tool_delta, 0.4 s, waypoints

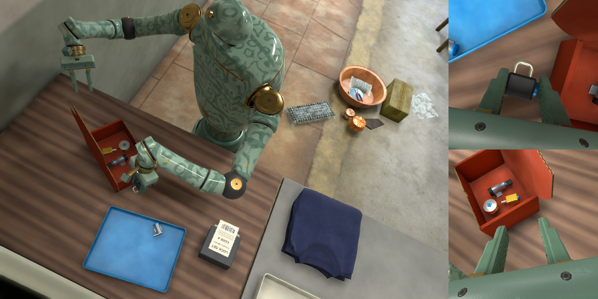R -356 1024 779, 21 66 -72, -96 1 -27, 39. L -115 1108 440, -18 97 -19, -60 4 80, 37. Base. Camera 1226, 15 86 48, 98 -18 0

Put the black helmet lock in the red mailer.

R500500500 L451610493491488527490 B500500500
